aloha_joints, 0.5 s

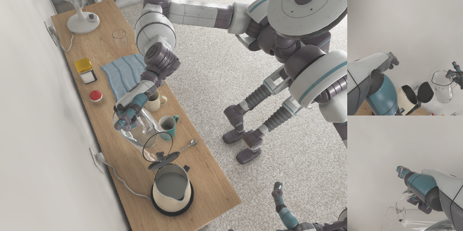R joints 132 33 -77 104 -131 47 -72, 833 134 418, 25 81 -53, 96 -12 26, 0, tips 85 118 98, 32 56 81, 7 56 71. L joints 20 64 39 117 118 -48 47, 619 423 312, 20 -96 -17, -98 -21 0, 119, tips 21 44 130, 30 -160 131, 6 -160 132. Torso joints 307. Camera 870 424 1011, -23 -45 -86, -89 46 0
[0.342, 1.111, 0.681, 2.036, 2.051, -0.832, 0.823, 1.00, 0.021, 0.044, 0.130, 0.030, -0.160, 0.131, 0.006, -0.160, 0.132, 2.297, 0.568, -1.338, 1.810, -2.294, 0.828, -1.251, 0.00, 0.085, 0.118, 0.098, 0.032, 0.056, 0.081, 0.007, 0.056, 0.071, 0.307]

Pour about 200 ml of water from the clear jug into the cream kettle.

[0.345, 1.117, 0.696, 2.039, 2.054, -0.836, 0.835, 1.00, 0.021, 0.044, 0.130, 0.030, -0.160, 0.131, 0.006, -0.160, 0.131, 2.380, 0.546, -1.372, 1.793, -2.221, 0.901, -1.351, 0.00, 0.083, 0.118, 0.099, 0.033, 0.058, 0.077, 0.007, 0.058, 0.066, 0.300]
